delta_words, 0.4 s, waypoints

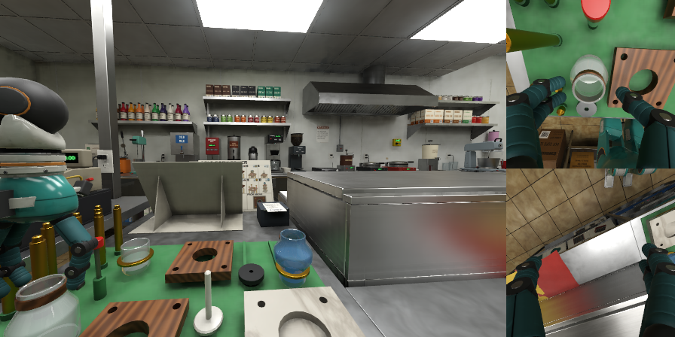R 391 -78 58, 0 100 0, -95 0 33, 126, tips 0 -75 146, 12 74 147, -12 74 147. L -294 170 225, 0 100 0, 100 0 6, 66, tips 0 42 146, 12 -40 146, -12 -40 146. Base. Head 19 4. Camera 282, 0 7 100, 100 0 0

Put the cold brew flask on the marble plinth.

L down 17 tipaway 0 close 30t500486500i500514500m500514500 B500500500
